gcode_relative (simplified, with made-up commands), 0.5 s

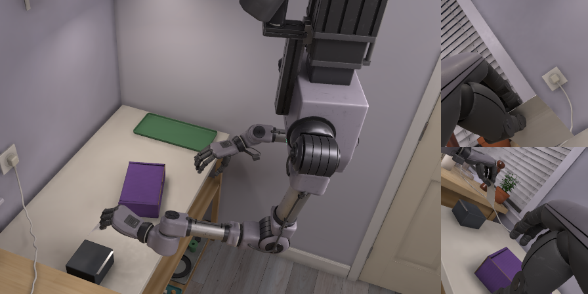R 301 -170 203, 48 22 -85, 76 38 53, 72, tips 15 3 125, 24 90 126, 5 91 126, -15 91 122, -37 90 109. L 611 122 232, 76 -29 -57, -53 21 -82, 0, tips 15 -38 124, 21 -50 125, 5 -51 125, -11 -47 121, -28 -48 109. Base. Camera 304 1109 1380, -2 -77 -64, -100 -3 7

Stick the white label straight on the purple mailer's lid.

T1 G91 G1 X0.0 Y0.0 Z0.0 A0.0 B0.0 C0.0 S72.4
M100 (base) -44.7 -75.6 -14.5
